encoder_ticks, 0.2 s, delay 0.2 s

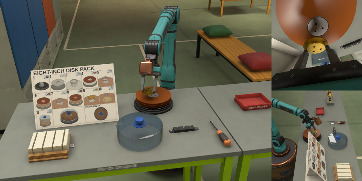R joints 6 -13 114 1 51 -2, 621 -59 118, 48 -4 -88, 8 100 -1, 55. Base. Camera 1937 139 814, -87 -18 -47, -18 98 -3
2119,1896,3341,2055,2628,2027,55,0,0,2048

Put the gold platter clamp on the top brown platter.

2097,1854,3396,2054,2606,2035,45,0,0,2048
